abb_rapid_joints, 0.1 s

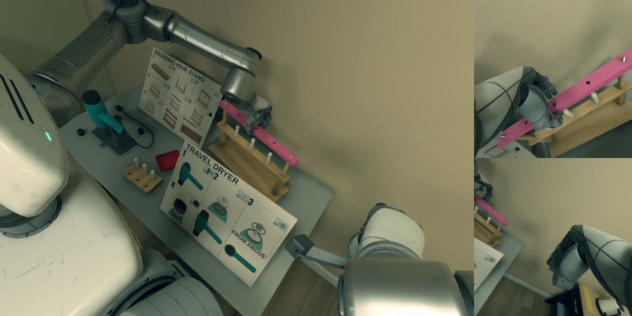R joints 149 127 -104 140 -90 85 -140, 367 -361 480, 23 -10 -97, 97 2 23, 0, tips 23 48 87, 19 51 134, 6 47 80, -10 43 71. L joints 96 46 -87 97 -114 64 -106, 649 36 263, 0 -1 -100, -99 10 0, 47, tips 13 -18 134, 25 -82 135, 7 -81 135, -11 -45 66. Torso joints 731. Base. Camera 102 -264 861, 52 34 -78, 66 -75 11
T_ROB_R: MoveAbsJ [149.4,126.5,-104.1,140.2,-90.4,84.5,-140.0], vmax, fine, tool0;
T_ROB_R: g_MoveTo 0.0;
T_ROB_R: Set_thumb [22.5,47.9,86.7];
T_ROB_R: Set_index [19.0,51.3,134.4];
T_ROB_R: Set_middle [6.4,47.1,80.4];
T_ROB_R: Set_ring [-10.5,43.4,71.1];
T_ROB_L: MoveAbsJ [95.7,45.8,-87.0,96.7,-114.2,64.4,-105.7], vmax, fine, tool0;
T_ROB_L: g_MoveTo 47.3;
T_ROB_L: Set_thumb [13.3,-18.3,133.9];
T_ROB_L: Set_index [25.5,-82.3,135.4];
T_ROB_L: Set_middle [7.4,-81.4,135.1];
T_ROB_L: Set_ring [-10.6,-44.7,66.3];
Set_torso [730.8];
Set_base [0.0,0.0,0.0];

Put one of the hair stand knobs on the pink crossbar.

T_ROB_R: Set_thumb [22.9,48.1,87.0];
T_ROB_R: Set_index [18.9,51.2,134.7];
T_ROB_R: Set_middle [6.3,47.0,80.3];
T_ROB_R: Set_ring [-10.6,43.2,71.6];
T_ROB_L: MoveAbsJ [95.9,45.8,-86.9,96.6,-114.0,64.5,-105.9], vmax, fine, tool0;
T_ROB_L: Set_thumb [13.6,-18.9,133.9];
T_ROB_L: Set_index [25.9,-82.0,134.9];
T_ROB_L: Set_middle [7.4,-81.7,135.5];
T_ROB_L: Set_ring [-10.6,-43.7,70.3];
